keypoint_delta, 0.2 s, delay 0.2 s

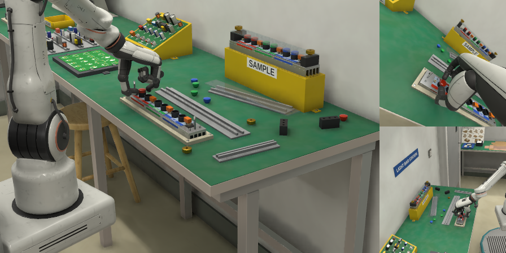R -160 650 1772, 5 100 2, 85 -5 52, 13, tips 24 42 154, 25 89 157, 9 64 89, -14 61 80, -31 59 73. Base. Camera 688, -1 39 92, 100 3 0

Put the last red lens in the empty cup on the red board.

R514477494496501499504501502t500498500i500504499m500498516r500497509l501498508 B500500500
